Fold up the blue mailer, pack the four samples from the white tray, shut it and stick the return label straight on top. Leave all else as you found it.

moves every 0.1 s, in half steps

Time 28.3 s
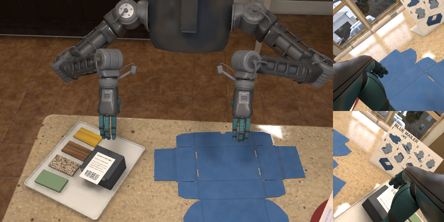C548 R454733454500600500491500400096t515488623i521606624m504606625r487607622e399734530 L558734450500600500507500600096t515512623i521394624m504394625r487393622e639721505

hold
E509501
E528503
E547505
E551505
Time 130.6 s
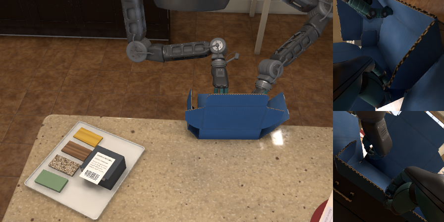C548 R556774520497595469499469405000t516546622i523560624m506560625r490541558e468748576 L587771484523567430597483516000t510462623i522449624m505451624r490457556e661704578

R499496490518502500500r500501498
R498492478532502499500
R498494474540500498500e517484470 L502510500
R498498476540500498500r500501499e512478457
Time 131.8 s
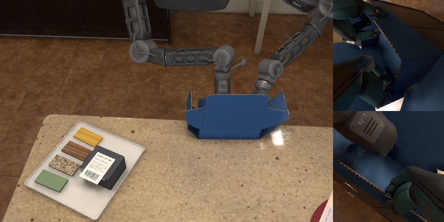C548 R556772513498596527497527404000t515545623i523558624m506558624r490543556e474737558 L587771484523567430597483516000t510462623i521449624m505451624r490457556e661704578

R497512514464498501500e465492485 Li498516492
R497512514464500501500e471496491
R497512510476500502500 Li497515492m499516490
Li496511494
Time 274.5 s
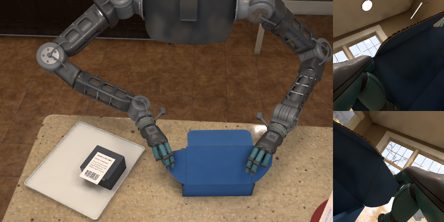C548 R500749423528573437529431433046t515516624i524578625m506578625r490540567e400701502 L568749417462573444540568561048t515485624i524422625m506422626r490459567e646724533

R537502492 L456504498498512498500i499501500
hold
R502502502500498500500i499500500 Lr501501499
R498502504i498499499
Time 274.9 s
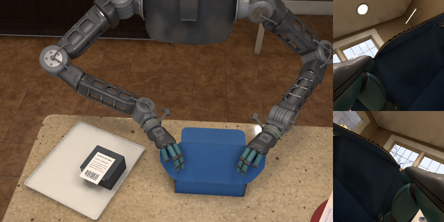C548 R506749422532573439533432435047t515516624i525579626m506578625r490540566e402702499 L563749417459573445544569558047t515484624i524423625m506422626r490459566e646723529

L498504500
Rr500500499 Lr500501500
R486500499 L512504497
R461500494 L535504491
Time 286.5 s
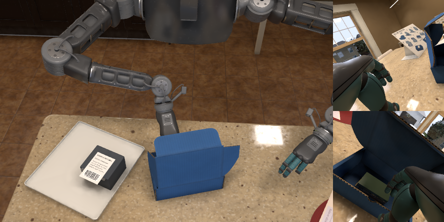C548 R503758449500600499520499402045t515517624i524577626m506577625r490540566e410686486 L598747415460590481560541568047t515484624i524423625m506422625r490460566e661682517

R500544500t500504500i500494500
R500542498t500504500i500494500m500495500
R500542500i500494500m500496500
R502538498t500503500i500494500m500495500
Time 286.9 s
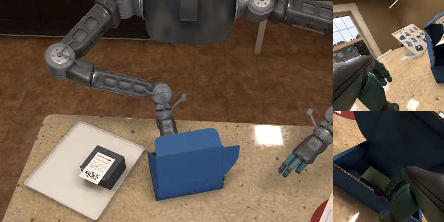C548 R503766449500600500520500402033t515522624i524569626m506571625r490540566e412691486 L598747415460590481560541568047t515484624i524423625m506422625r490460566e661682517

R502526500t500503500i500494500m500496500
Rt500504500i500494500m500496500
Ri500494500m500495500
Rt500504500i500494499
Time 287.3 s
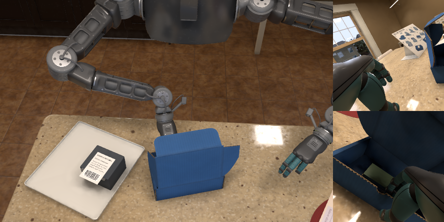C548 R504770449500600500520500402023t515525624i524561626m506565625r490540566e412693486 L598747415460590481560541568047t515484624i524423625m506422625r490460566e661682517

Rt500504500i500494499m500495500
Rt500504500i500495500m500495500
Rt500504500i500496500m500495500
Rt500504500i500501500m500495500
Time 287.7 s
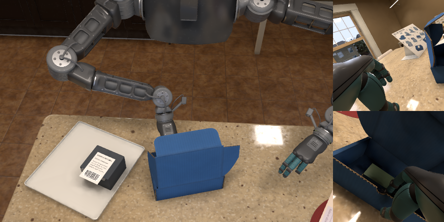C548 R504770449500600499520499402013t515530624i524555626m506559625r490540566e412693486 L598747415460590481560541568047t515484624i524423625m506422625r490460566e661682517

Rt500504500m500495500
Rt499504500m500495500
Rt499504500m500495500
Rt500505500m500500499
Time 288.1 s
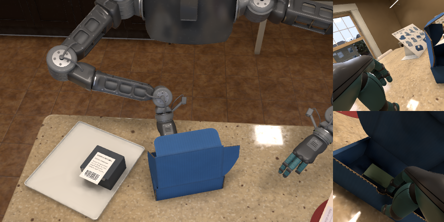C548 R504770449500600499520499402006t515535624i524557625m506555626r490540566e412693486 L598747415460590481560541568047t515484624i524423625m506422625r490460566e661682517

Rt500505500m500501499
Rt500505500
Rt500504500
Rt500503500
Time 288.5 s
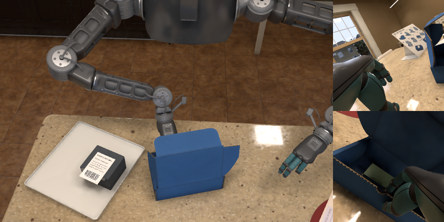C548 R504770449500600500520500402002t515540625i524557625m506556625r490540566e412693486 L598747415460590481560541568047t515484624i524423625m506422625r490460566e661682517

Rt502514495i498493498m499493497r500500498
R510500499500504500500t504528486i497486494m499486492r500500497e511498491
R528500499500510500500t506537477i496481491m498481489r500500497e532504479
R546498498500514500500r500500497
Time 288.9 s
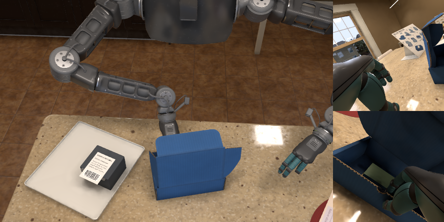C548 R507770449500600500516500401000t516543623i524555625m508555624r490540563e415693485 L597747415460590481560541568047t515484624i524423625m506422625r490460566e661682517

R554498499500514500500t505535478i496481491m497481489r500500497
R554498497500516500500r500500497
R552498499500516500500r500500497
R550498497500516500500
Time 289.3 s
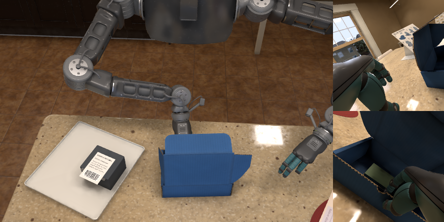C548 R517770449500600500505500400000t516543623i524555625m507554624r490540560e426698480 L598747415460590481560541568047t515484624i524423625m506422625r490460566e661682517

R550498497500514500500m498482490r500501497e554514481
R550498497500514500500e558510480
R550498497500514500500e559512484
R542502498500512500500r500501499e547512490
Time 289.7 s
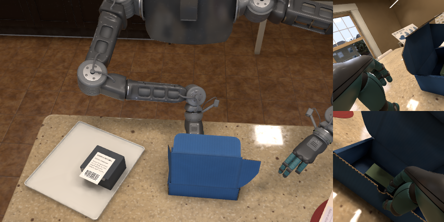C548 R527770448500600500494500400000t516543623i524555625m506554625r490541557e438701476 L598747415460590481560541568047t515484624i524423625m506422625r490460566e661682517

R526508498500508500500
R512508499
Rr500501499
R504508502
hold
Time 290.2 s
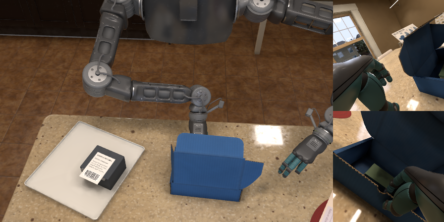C548 R529770448500600499492499400000t515542623i524554624m506553624r490543556e442702476 L597747415460590481560541568047t515484624i524423625m506422625r490460566e661682517

hold
L473498487500504500500
L443496475500508500500
R502508502 L428494477500508500500
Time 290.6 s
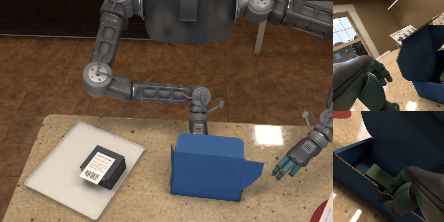C548 R529770448500600499492499400000t515542623i524554624m506553624r490543556e442702476 L590747412459590482562542566047t515484624i524423625m506422625r490460566e659685513

L435496492
L451500517
L465506533496498500500
L478512546488492503500
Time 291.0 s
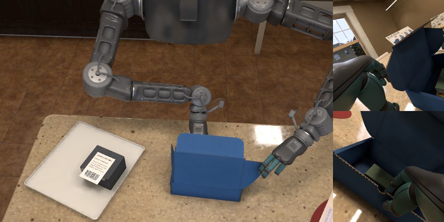C548 R529770448500600499492499400000t515542623i524554624m506553624r490543556e442702476 L581747415459589481562543566047t515484624i524423625m506422625r490460566e658685511

L483516550480486506500
L486514540482486506500
L488510525488490505500
L491506513490492503500
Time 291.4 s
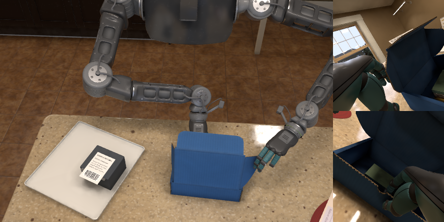C548 R529770448500600499492499400000t515542623i524554624m506553624r490543556e442702476 L578749421458585468555552566047t515484624i523423625m506422625r490460566e660687518

L487508513490494503500
L487508513490494503500i501498501
L491508515490492503500
L489510515486488503500
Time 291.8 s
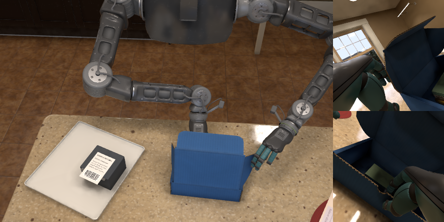C548 R529770448500600499492499400000t515542623i524554624m506553624r490543556e442702476 L576750423459582460551557565048t515484624i523422626m506422625r490460566e660694524

L485512515482486506500
L483514516482486506500
L471512517482490504500e461592556
L451506515484496503500e459580534
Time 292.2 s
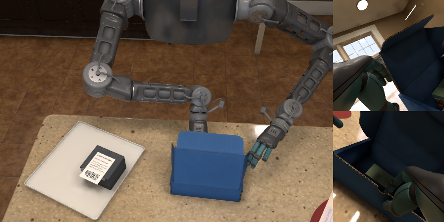C548 R529770448500600499492499400000t515542623i524554624m506553624r490543556e442702476 L571752426460575447544566561048t515484624i523422626m506422625r490460566e655711535

L438502504490510503500e473544488
L439496492496520500500
L463494489500518500500
L486496495500508500500i501499499
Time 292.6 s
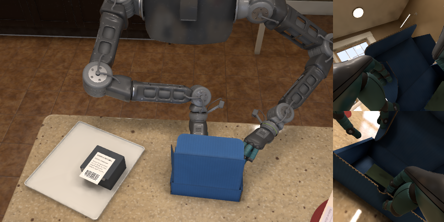C548 R529770448500600499492499400000t515542623i524554624m506553624r490543556e442702476 L561752425455573449548568555047t515484624i524423626m506422625r490460566e652715530

hold
L500500500
hold
L518498500504502500500t500505500i500492500m501495500
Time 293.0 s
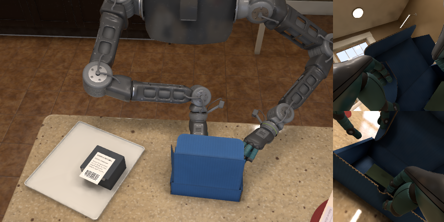C548 R529770448500600499492499400000t515542623i524554624m506553624r490543556e442702476 L561752425455573449548568555047t515484624i524423625m506422625r490460566e652715529

L548494501512506497500i500491500
L564488496517508492500i500491500
L553484487517508492500
L538482478514506495500
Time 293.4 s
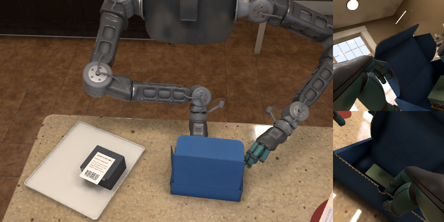C548 R529770448500600499492499400000t515542623i524554624m506553624r490543556e442702476 L571750424455580459554560559059t515489624i524414625m507417625r490460566e658700525

L534484477514506497500i500499501
Rt504536479m499484490 L526484477512506497500i500501501e505450469
L512482479510506495500i500503500e499468472
L498484480510504497500i500504500e495478470
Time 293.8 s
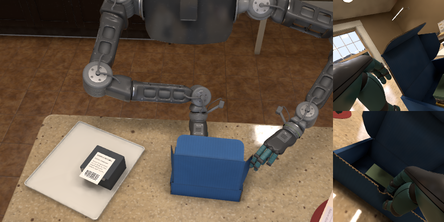C548 R529770448500600499492499400000t515542623i524554624m505553624r490543556e442702476 L575747420456584467557554561058t515489624i524415625m507417625r490460566e660689518

L498484476510504497500e495476468
L498484476510504497500e493484471
L496484476510504495500
L485476465514506495500
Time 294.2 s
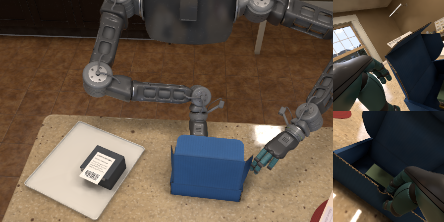C548 R529770448500600499492499400000t515542623i524554625m505553624r490543556e442702476 L575744415457587474560549564057t515489624i524417626m507417625r490460566e659686512

L475464448518508494500
L478470456516506495500
L490486479
hold
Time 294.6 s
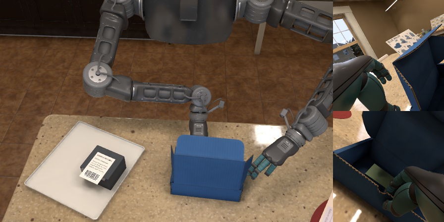C548 R529770448500600499492499400000t515542623i524554625m505553624r490543556e442702476 L572739408459590483563541565057t515489624i524417626m507417625r490460566e655683503

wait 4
L502500502
hold
L502500502
Ri495481490
hold
hold
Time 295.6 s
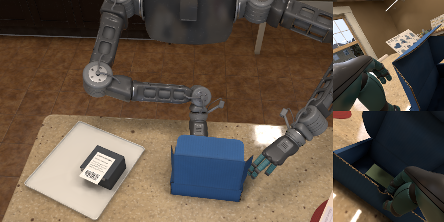C548 R529770448500600499492499400000t515542623i523554624m505553624r490543556e442702476 L572739409459590483563542565057t515489624i524417626m507417625r490460566e655683503

Rt502523489i498488495m500490495
Rt500504498i500498499m500498499
Rt500498500i500502500m500502500
Rt500497500i500504500m499504500
Rt500492500i500508500m500508500r500499502
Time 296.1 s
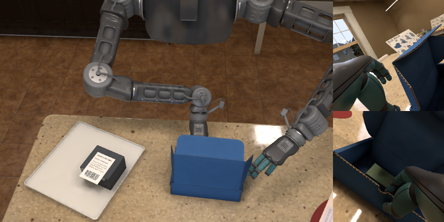C548 R530771448500600500492500400003t515539623i524558625m505557624r490543556e442702476 L572739409459590483563542565057t515489624i524417626m507417625r490460566e655683503

Rt500484500i501515500m500515500r500499505
Rt500487501i500511501m501512501r500497506
Ri500505501m501506501r500498506
Rr500499505
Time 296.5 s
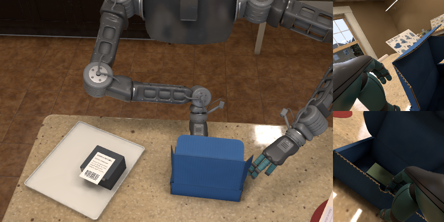C548 R530771448500600500492500400029t514525624i524569625m506569625r490540563e442702476 L572739409459590483563542565057t515489624i524417626m507417625r490460566e655683503

hold
Rr500500502
hold
hold
R498460504t500491500i500509500m500509500
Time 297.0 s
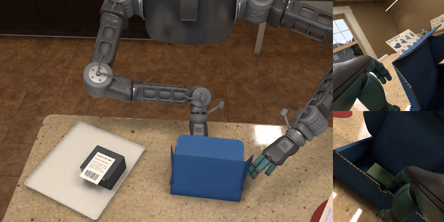C548 R529771448500600500492500400030t515524624i524569626m506569625r490540566e442702476 L572739409459590483563542565057t515489624i524417626m507417625r490460566e655683503

R495422509t500486500i500514500m500514500
R477406510496494496500e459454496
R453420514493488495500
R427442519489482493500
